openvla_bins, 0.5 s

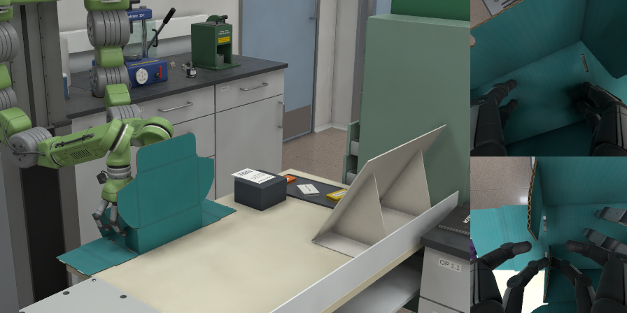R -291 190 1711, 0 95 32, 67 -24 70, 46, tips 19 -31 131, 18 31 131, -18 7 144, -18 -6 144. L -209 179 1826, -1 94 33, 92 -12 37, 104, tips 18 61 147, 18 -59 148, -18 -61 147, -18 59 148. Base. Camera 1607, 0 -94 -33

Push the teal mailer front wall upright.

128 129 128 128 128 128 93 128 128 128 128 128 128 128 128 128 128 128 128 86 69 143 128 76 109 212 129 128 128 128 125 127 128 128 128 128 132 127 128 128 128
